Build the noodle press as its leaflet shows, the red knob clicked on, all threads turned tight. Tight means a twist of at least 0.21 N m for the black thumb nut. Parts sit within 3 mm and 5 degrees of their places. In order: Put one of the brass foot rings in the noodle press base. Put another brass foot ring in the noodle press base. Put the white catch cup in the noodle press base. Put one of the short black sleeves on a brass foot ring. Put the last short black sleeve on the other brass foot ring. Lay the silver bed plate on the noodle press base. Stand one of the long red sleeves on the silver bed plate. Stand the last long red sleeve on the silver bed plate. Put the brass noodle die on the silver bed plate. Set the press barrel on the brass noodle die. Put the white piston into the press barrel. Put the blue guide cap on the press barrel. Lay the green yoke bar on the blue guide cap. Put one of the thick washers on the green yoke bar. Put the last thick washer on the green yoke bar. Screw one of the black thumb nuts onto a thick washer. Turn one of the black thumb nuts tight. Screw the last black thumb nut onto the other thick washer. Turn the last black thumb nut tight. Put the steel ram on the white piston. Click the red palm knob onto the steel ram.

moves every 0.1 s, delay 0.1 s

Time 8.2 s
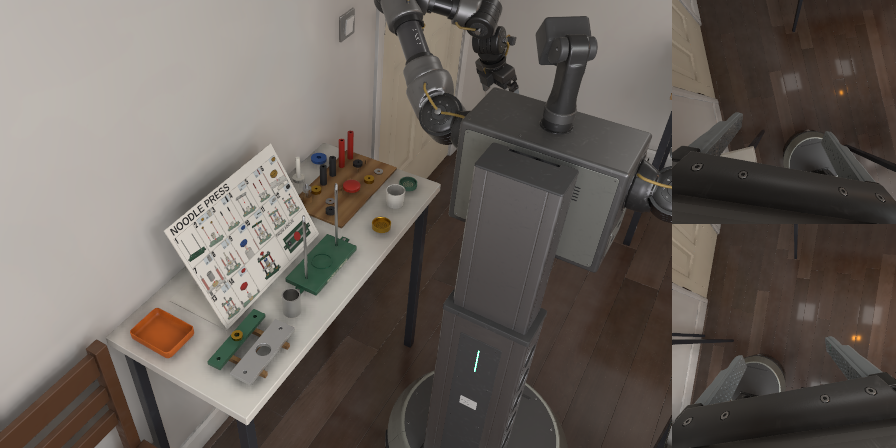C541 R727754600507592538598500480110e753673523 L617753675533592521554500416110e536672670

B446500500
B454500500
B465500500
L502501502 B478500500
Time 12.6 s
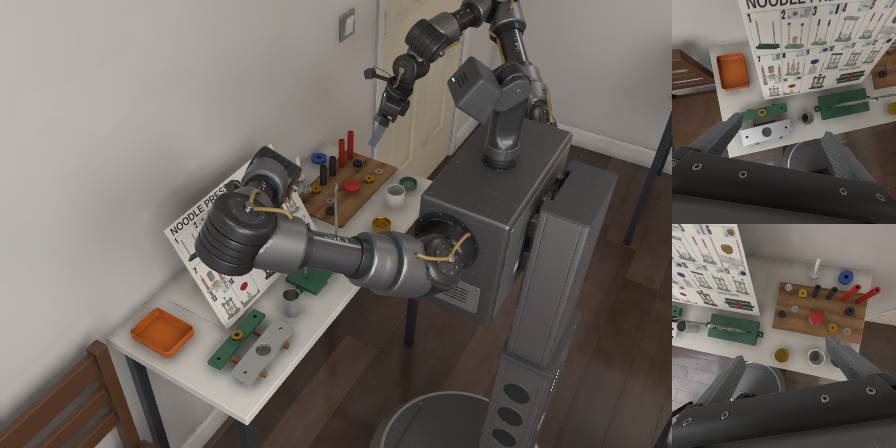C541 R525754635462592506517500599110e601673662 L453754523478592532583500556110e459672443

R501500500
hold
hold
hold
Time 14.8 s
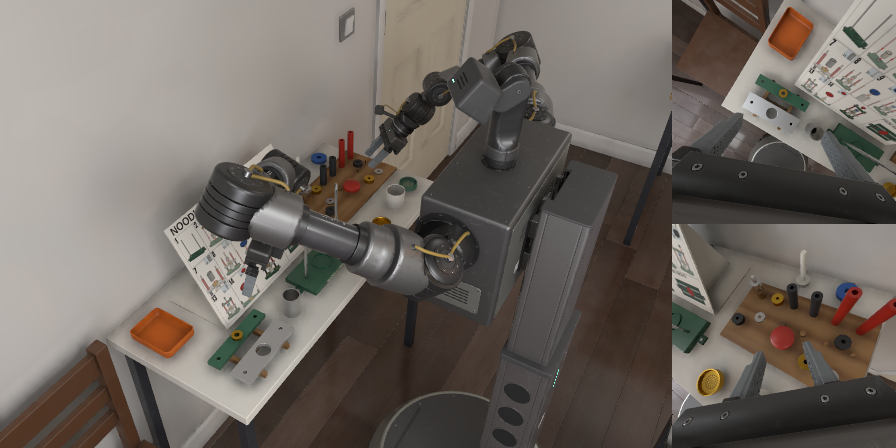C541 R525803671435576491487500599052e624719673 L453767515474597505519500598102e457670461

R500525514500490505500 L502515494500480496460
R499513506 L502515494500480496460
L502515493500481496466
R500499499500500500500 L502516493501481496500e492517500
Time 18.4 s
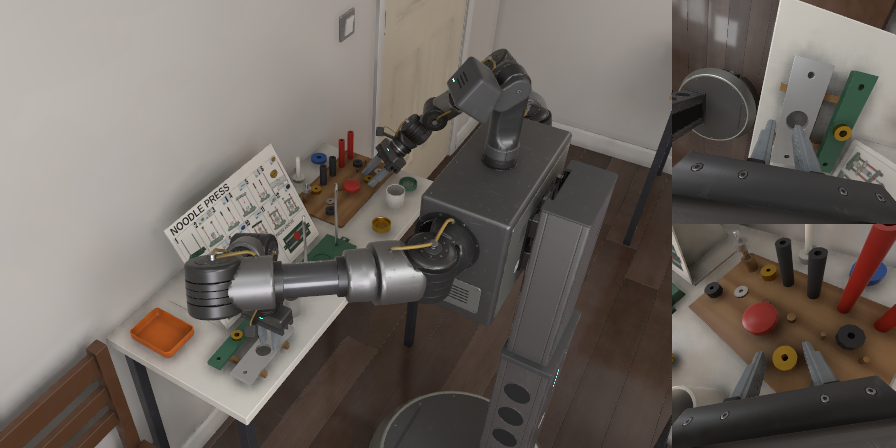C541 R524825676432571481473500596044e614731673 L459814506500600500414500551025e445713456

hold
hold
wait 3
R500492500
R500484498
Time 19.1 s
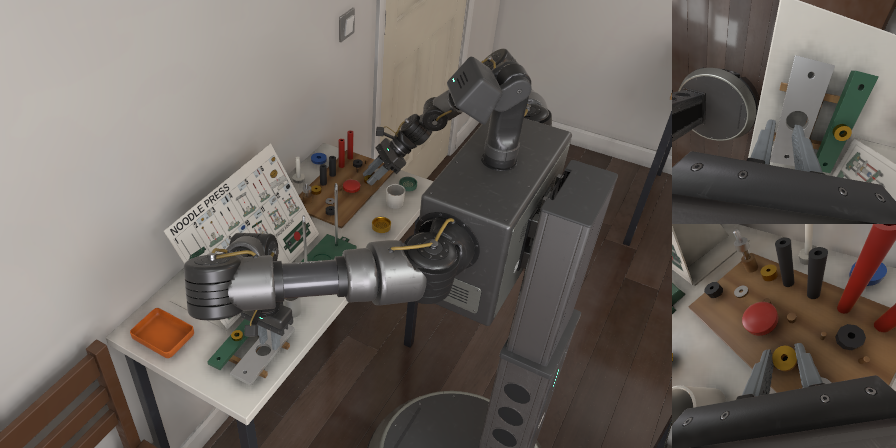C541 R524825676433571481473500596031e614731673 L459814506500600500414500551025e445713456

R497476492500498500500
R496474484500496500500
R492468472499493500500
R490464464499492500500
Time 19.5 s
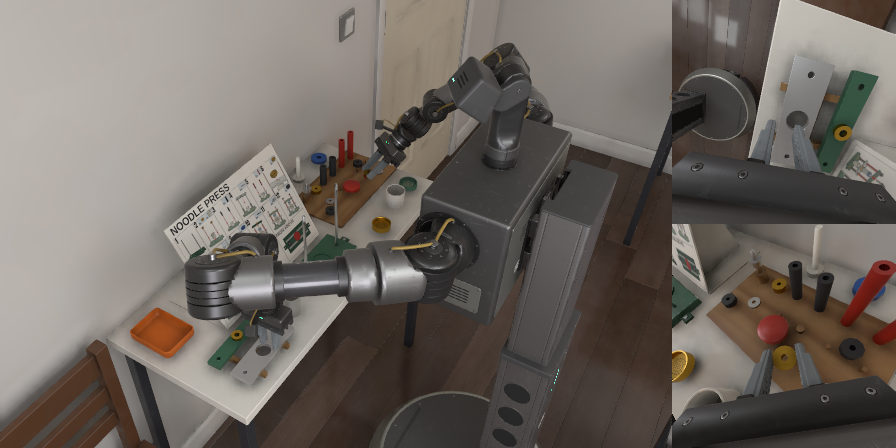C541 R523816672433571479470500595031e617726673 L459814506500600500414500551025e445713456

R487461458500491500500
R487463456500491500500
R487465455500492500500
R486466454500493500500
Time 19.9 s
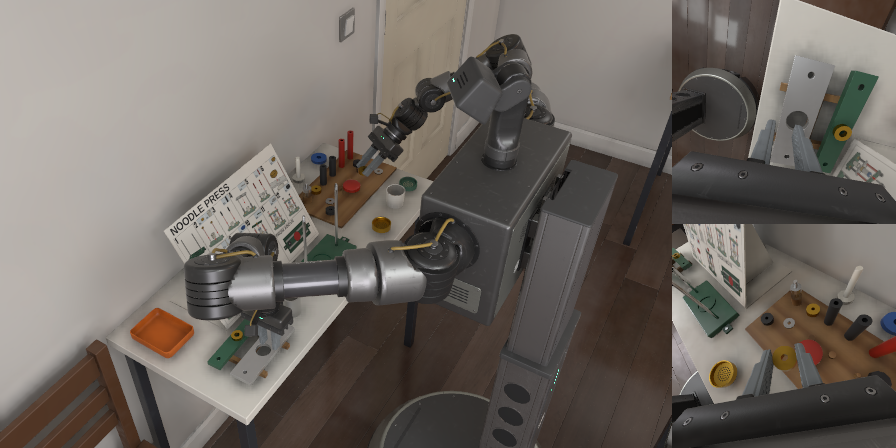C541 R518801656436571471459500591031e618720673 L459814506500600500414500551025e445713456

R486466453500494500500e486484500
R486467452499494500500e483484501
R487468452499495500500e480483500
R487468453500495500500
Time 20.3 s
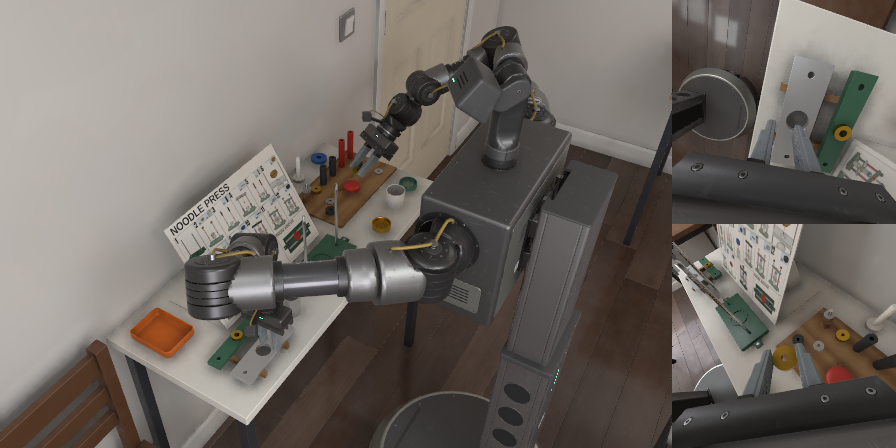C541 R513788637439571466452500588031e613714674 L459814506500600500414500551025e445713456

R487467453500496500500
R487467453500497500500
R488468454500497500500
R489470457
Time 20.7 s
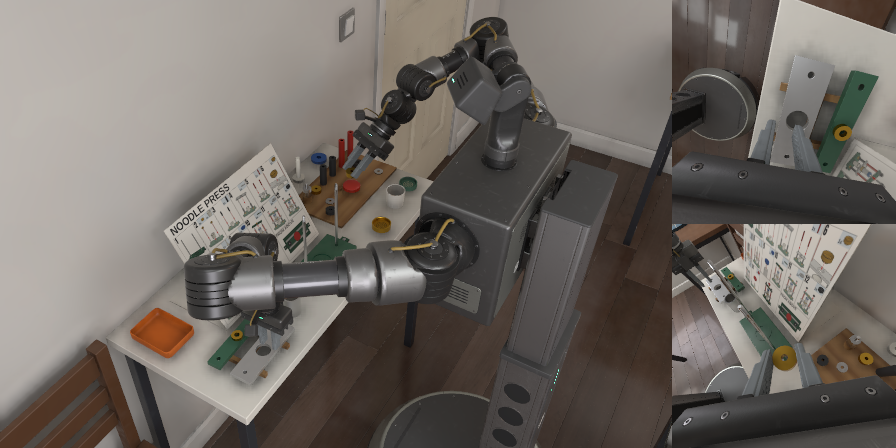C541 R507774617440571463447500585031e600706673 L459814506500600500414500551025e445713456

R491476467499498500500e474480493
R494483476
R496490485 L501500500
R498494491
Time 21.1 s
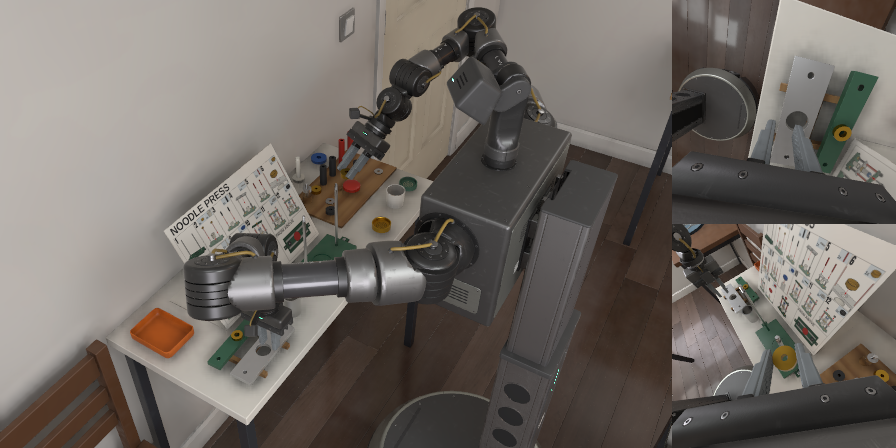C541 R504767607441571462446500584031e593700671 L459814506500600500414500551025e445713456

R499497496
R500499498
hold
hold
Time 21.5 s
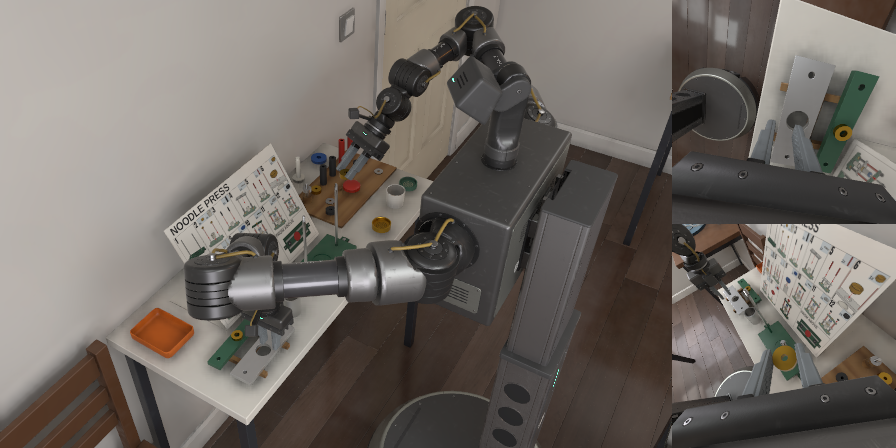C541 R504766605441571462446500584031e591699670 L459814506500600500414500551025e445713456

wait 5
R494501496
R489502492
R486503490
R488502491
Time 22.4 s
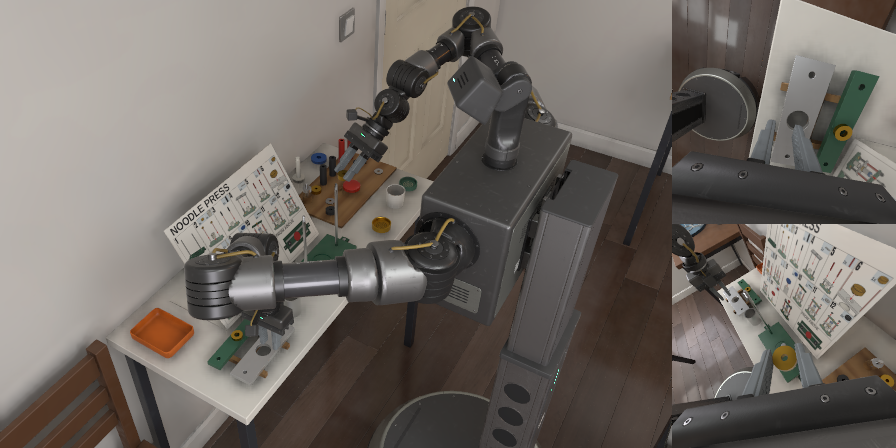C541 R501767603441571461446501584031e586699669 L459814506500600500414500551025e445713456

R491502494501500501500
R495501497
R498503498
R500505499
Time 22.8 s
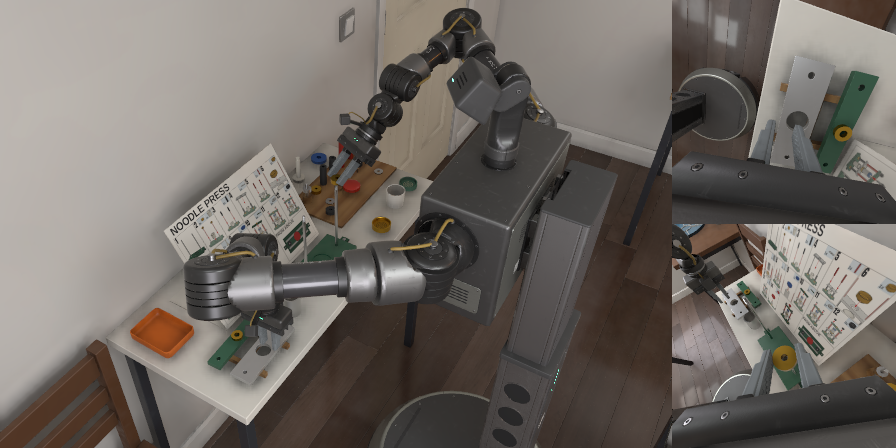C541 R498767601441571462446499584031e582699668 L459814506500600500414500551025e445713456

R500507500
R500507500
hold
hold
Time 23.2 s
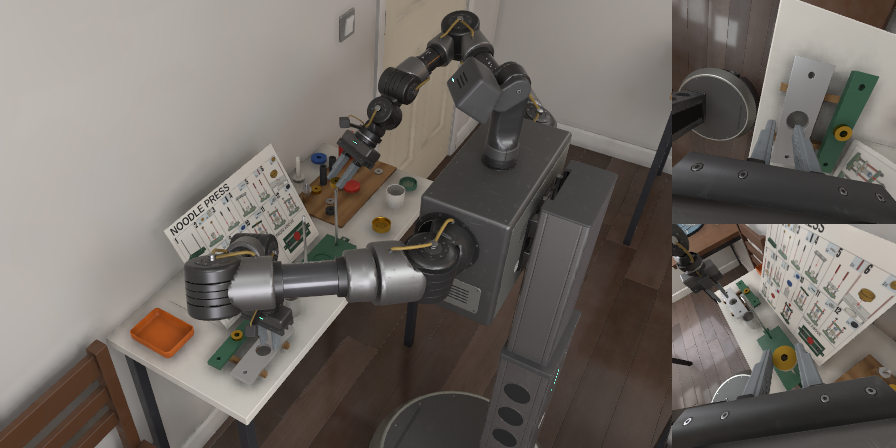C541 R498770601441571462446499584031e582701668 L459814506500600500414500551025e445713456

hold
R501510500
R501521500
R500534501e496522502
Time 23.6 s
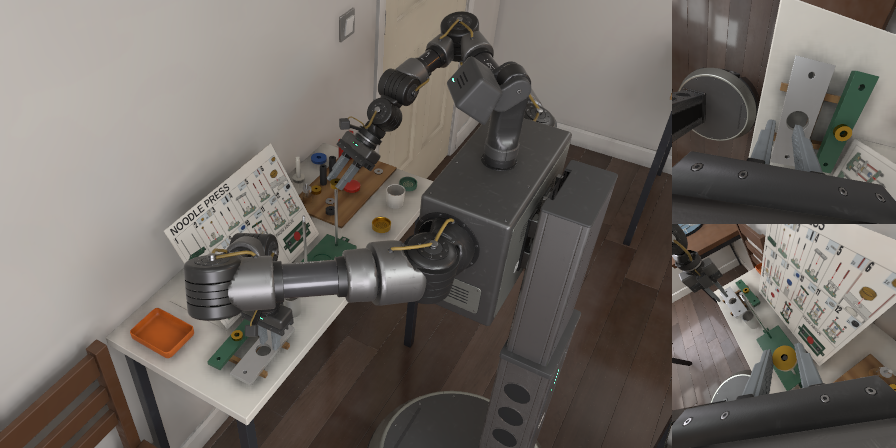C541 R498773600441571462446499584031e581704669 L459814506500600500414500551025e445713456

R501543501500500499500
R501548501
R501550501
R501552501
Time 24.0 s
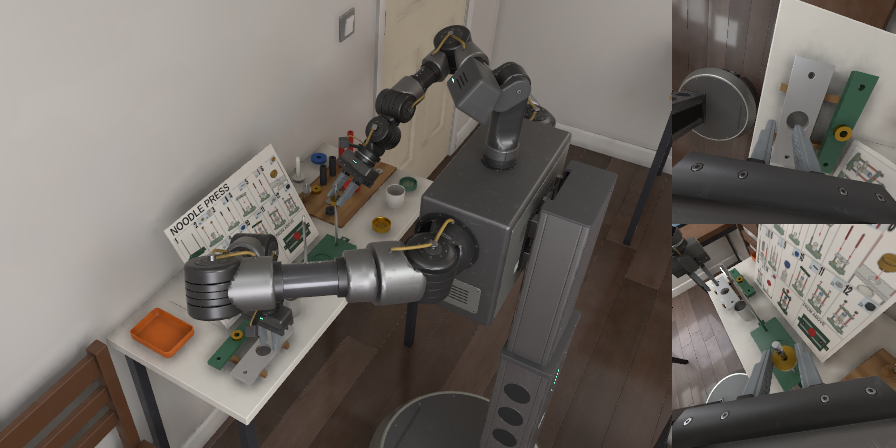C541 R498789600441571462445500584031e579717669 L459814506500600500414500551025e445713456

R501552501e497538497
R501552501e497535496
R501550501e496533494
R501542501
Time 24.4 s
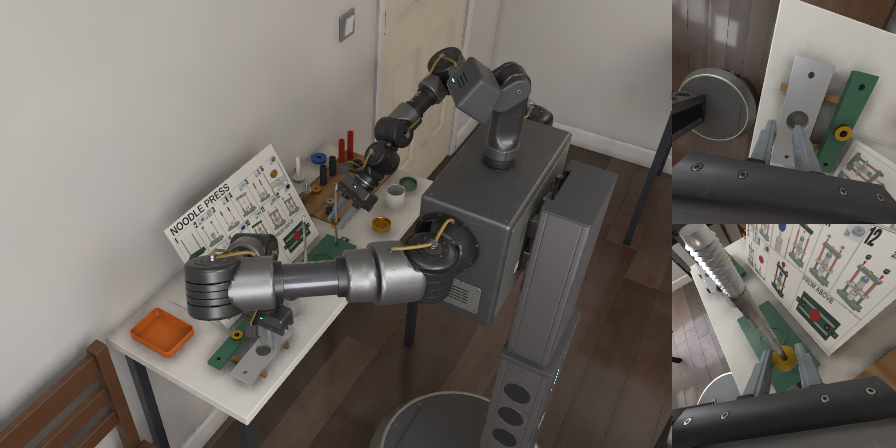C541 R498807600441571462445500584031e578728668 L459814506500600500414500551025e445713456

R501533501
R501524501
R501517501500500500513
R501509501
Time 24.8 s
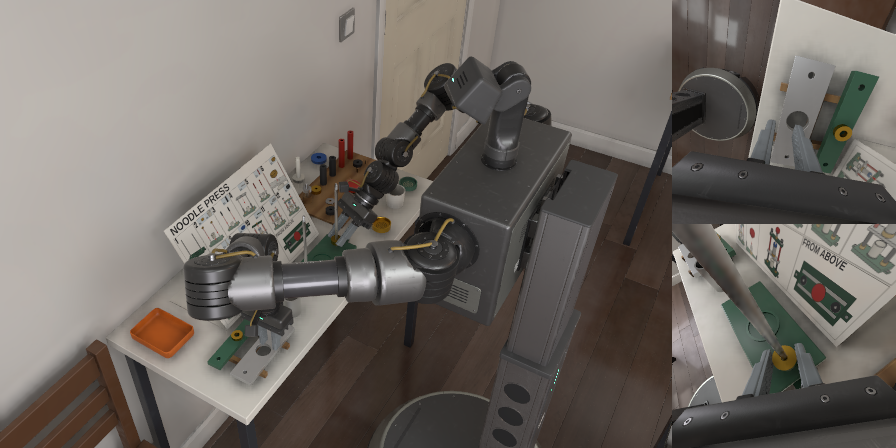C541 R498822600441571462445500584031e577739665 L459814506500600500414500551025e445713456

hold
hold
hold
hold
R506492504
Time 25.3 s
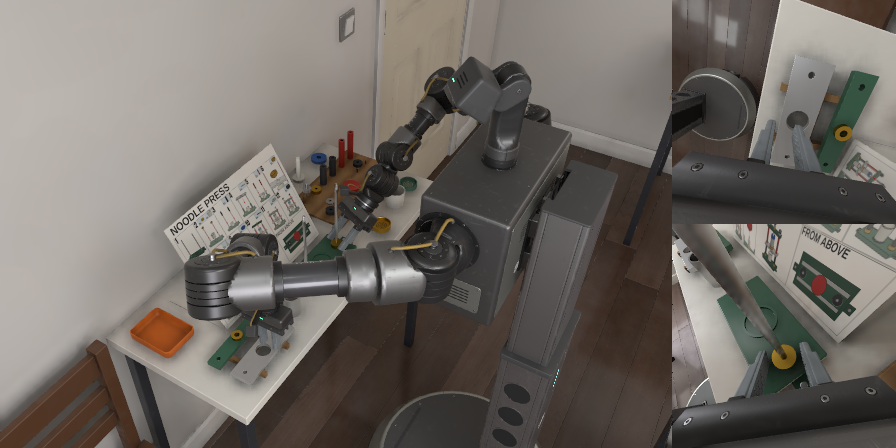C541 R498823601441571462445500584044e577740665 L459814506500600500414500551025e445713456

R513483509500501500500
R519472518500507500500
R520467524500513500496
R516465530500518500500
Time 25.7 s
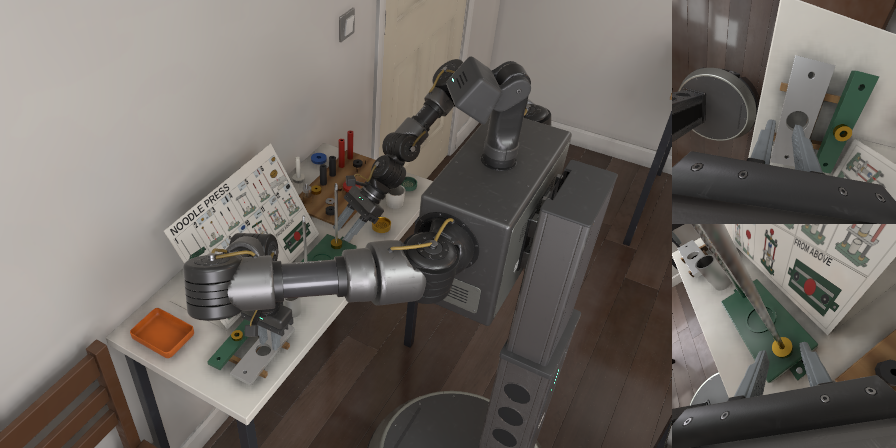C541 R503816605439571465450500587044e583736668 L459814506500600500414500551025e445713456

R509469534500520500500e527479509
R499478538500520500500e516482505
R492488540500520500500
R486497540500520500500
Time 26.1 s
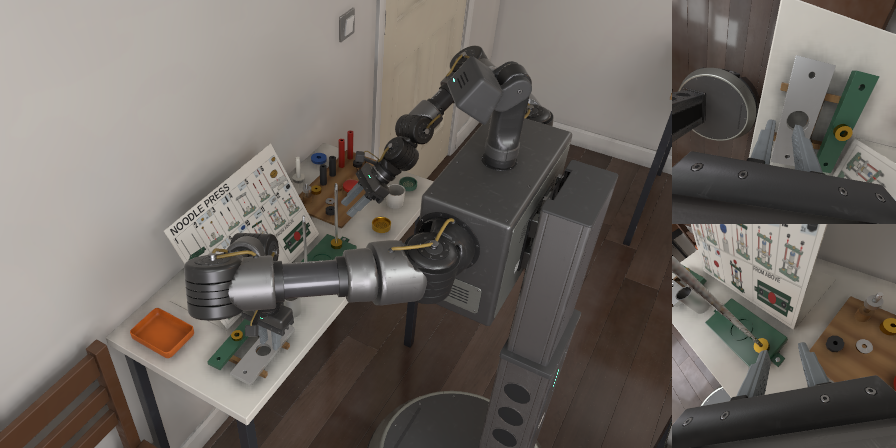C541 R505805621431571485478500598040e595727672 L459814506500600500414500551025e445713456

R484502538500520500500
R483506536500521500500
R482507536500521500500
R482507536500521500500e482501496
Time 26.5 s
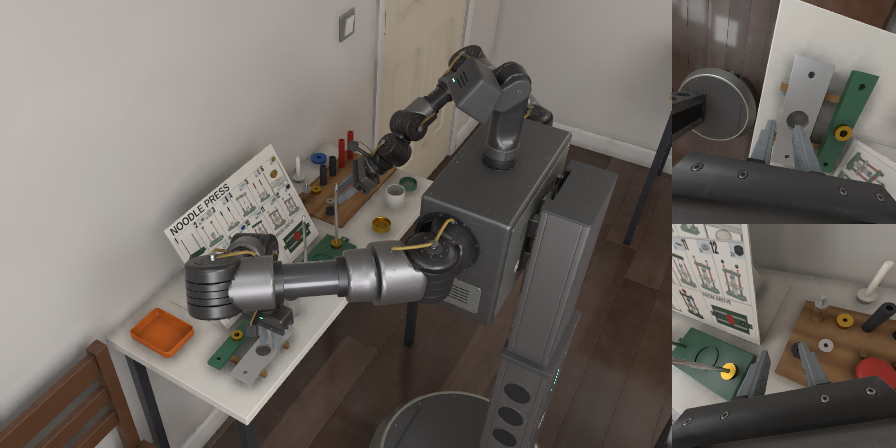C541 R500806634430571502503500600040e593727672 L459814506500600500414500551025e445713456

R482507536501520500500e479500495
R481508537501520500500e477501494
R480509538500520500500
R479509540500520500500
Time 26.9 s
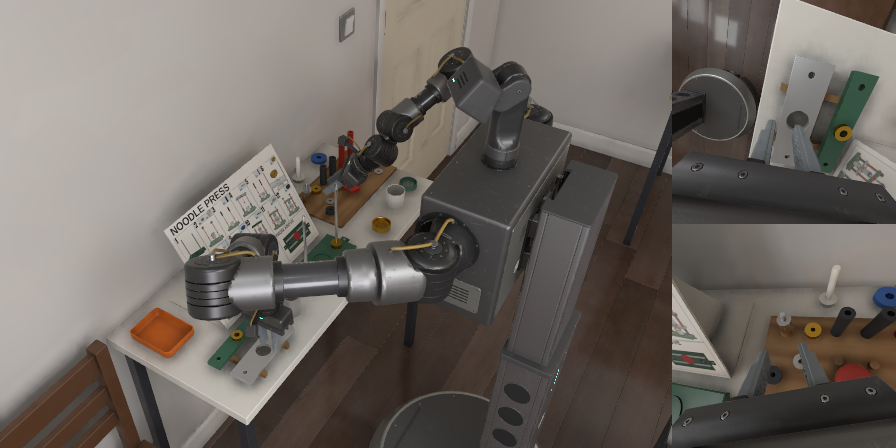C541 R491810651434571523533500594040e583728669 L459814506500600500414500551025e445713456

R479509540500519500500
R482509534500515500500
R486508525500511500500
R492505514501506500500
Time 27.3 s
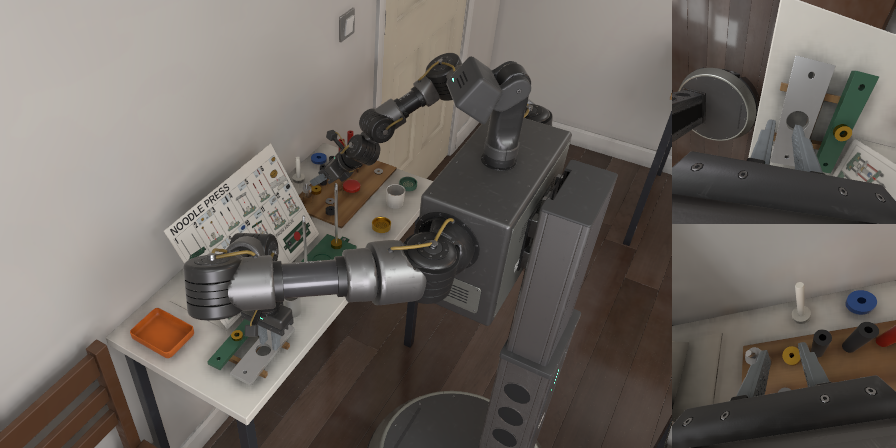C541 R484813663439571535551501586040e577730667 L459814506500600500414500551025e445713456

hold
hold
hold
hold
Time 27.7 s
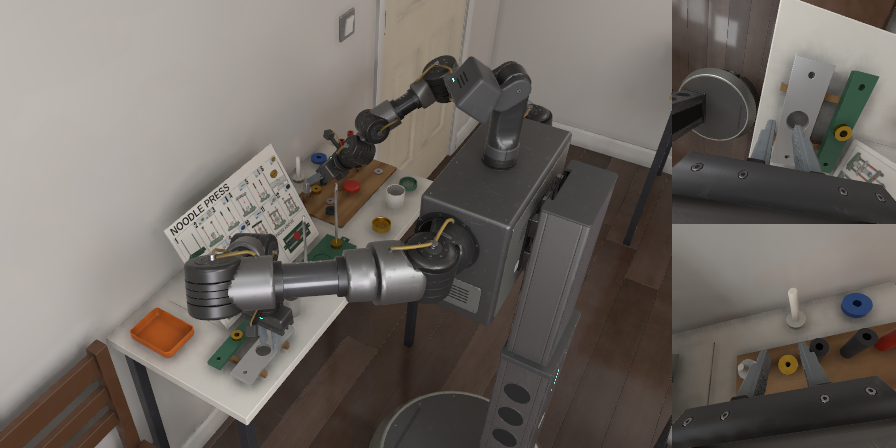C541 R483814666441571538554500584040e574731666 L459814506500600500414500551025e445713456

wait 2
R500507499
R500516499
R501522499
R500522500
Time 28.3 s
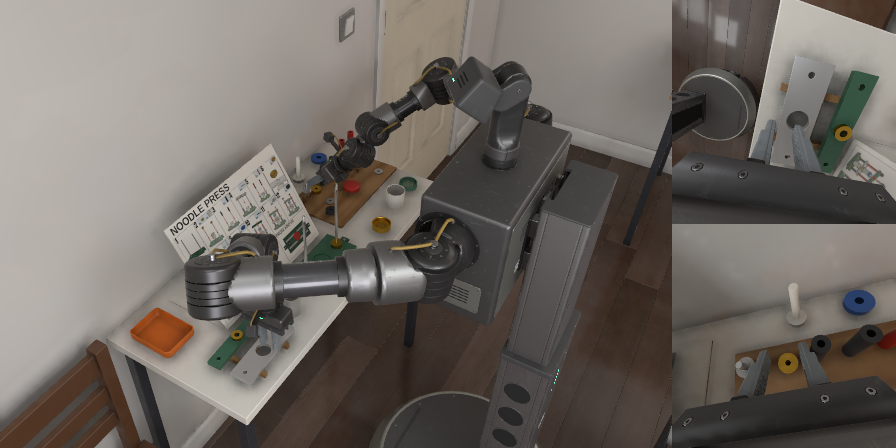C541 R483817665441571538554500584040e574733665 L459814506500600500414500551025e445713456

R501519500e495508496
R500514500e495505497
R500507499e497503498
hold
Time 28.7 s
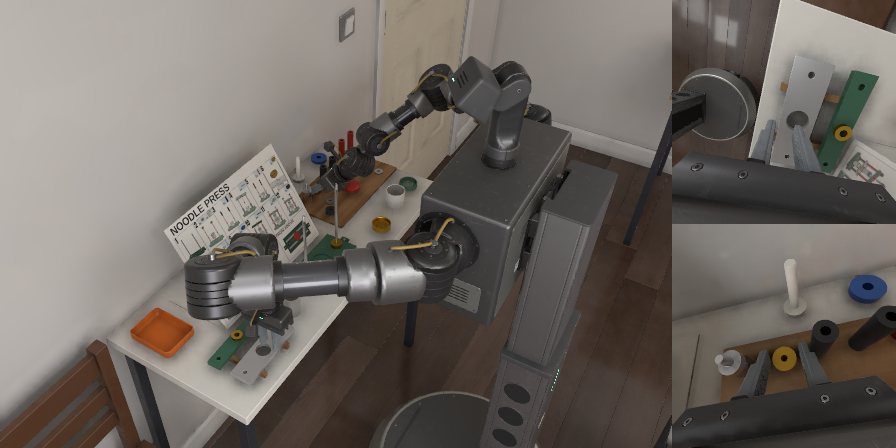C541 R483824665441571538554500584040e572737664 L459814506500600500414500551025e445713456

hold
R501500501500500500478
hold
hold
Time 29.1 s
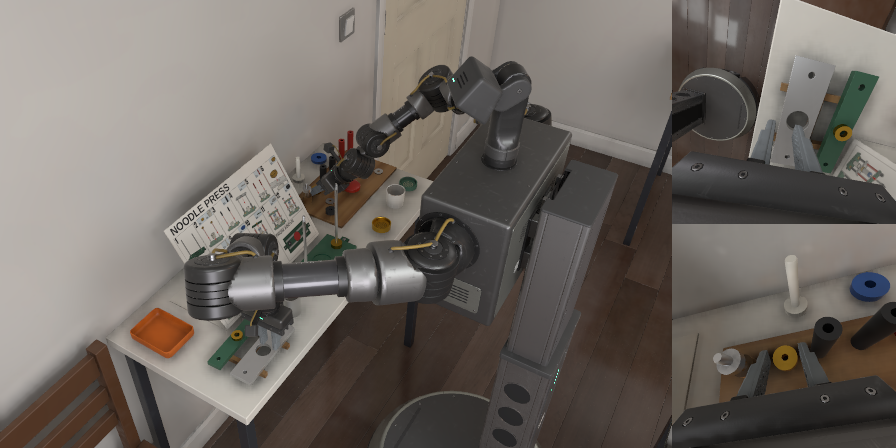C541 R483825665441571538554500584039e572737664 L459814506500600500414500551025e445713456

hold
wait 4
R499501499
hold
hold
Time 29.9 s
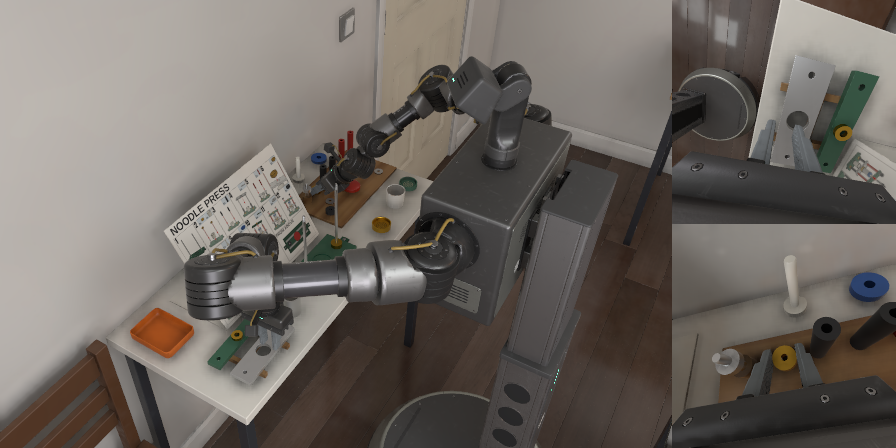C541 R483825665440571538554500584031e572737664 L459814506500600500414500551025e445713456

hold
R500489500
R500475499500499499500
R499458496500497500500
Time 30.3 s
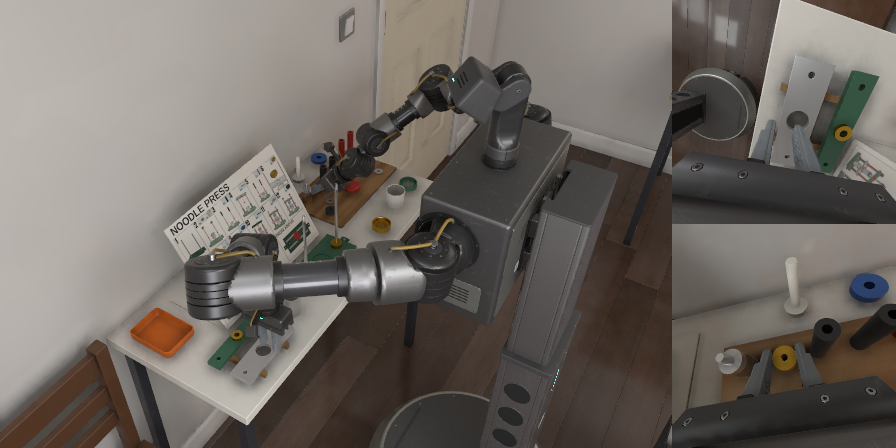C541 R483822665441571538554500584031e572737664 L459814506500600500414500551025e445713456

R500450491500495500500
R502446483500493500500
R502446475500492500500e505465506
R503451465500491500500
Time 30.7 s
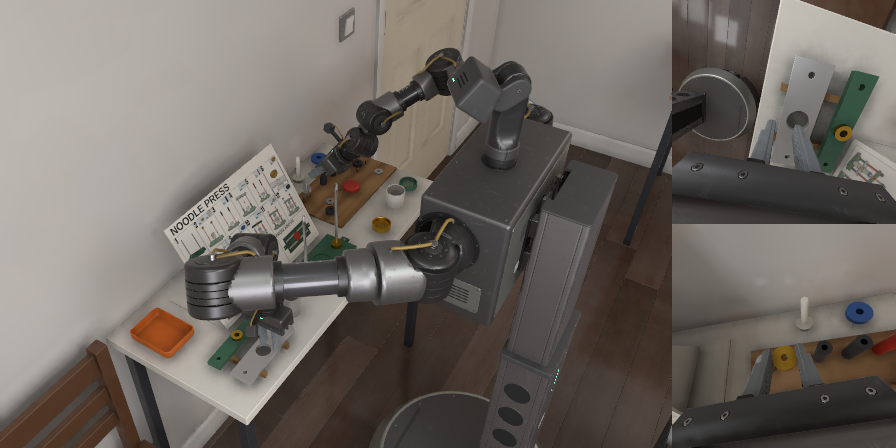C541 R483803660438571533547500588031e576727667 L459814506500600500414500551025e445713456

R502456457500489500500
R502464450500489500500
R502469445500488500500
R501475442499488499500
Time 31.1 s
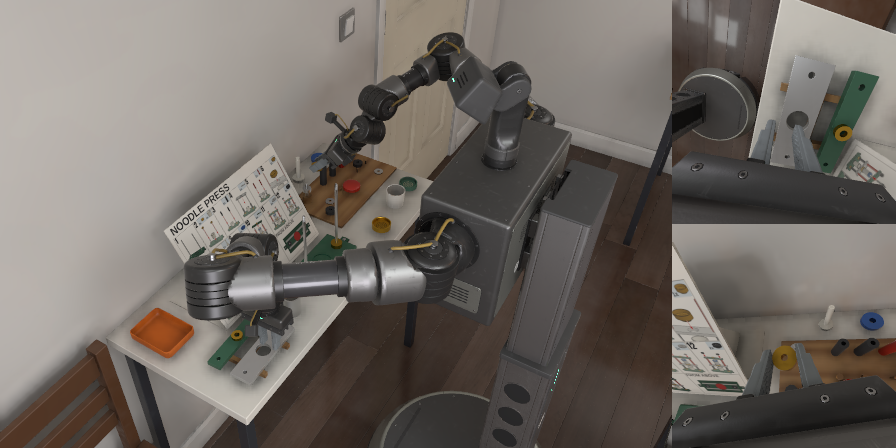C541 R484787643434571525534500594031e575715668 L459814506500600500414500551025e445713456

R500478439499487499500e472477486
R499480438500487500500
R499482437500487500500
R498483437500487500500
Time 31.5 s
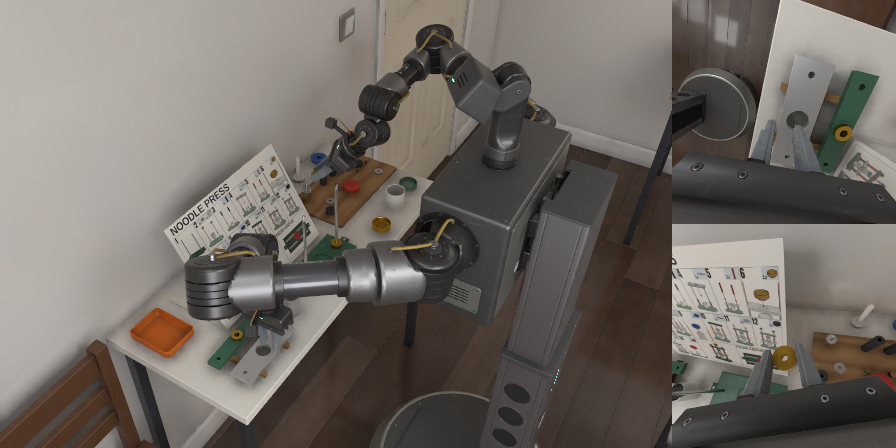C541 R485779620431571513518500598031e566707663 L459814506500600500414500551025e445713456

R498484438500487500500
R498484439500488500500
R499483439500488500500e464476465
R500483440500489500500e465474461
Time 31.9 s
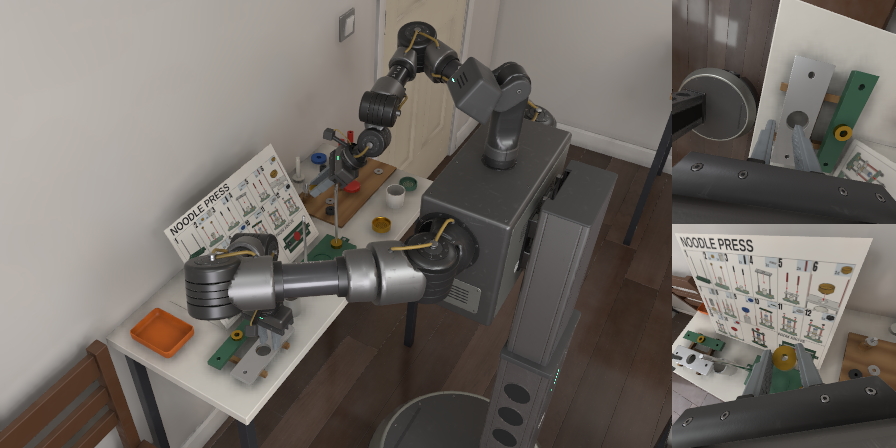C541 R484772596429571501501500600031e552701653 L459814506500600500414500551025e445713456

R501485444500491500500
R501488454499493500500
R502491466499495500500
R502496480500497500500
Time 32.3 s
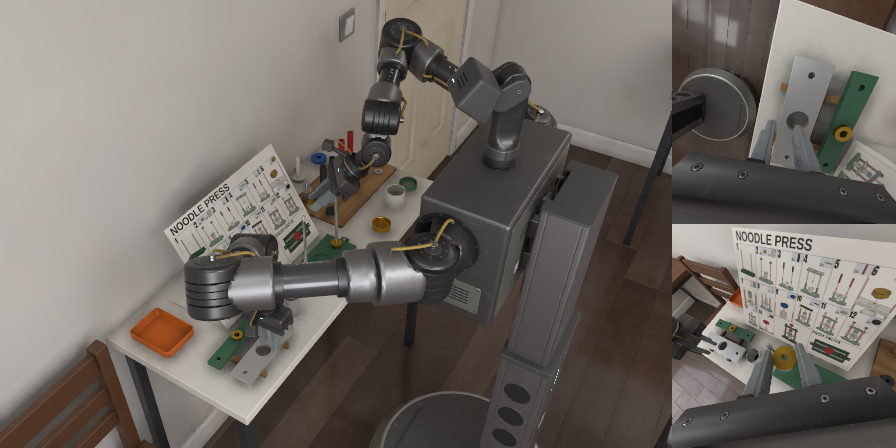C541 R484767575430571492489500599031e539692638 L459814506500600500414500551025e445713456

R502499488500498500500
hold
R500500498
hold
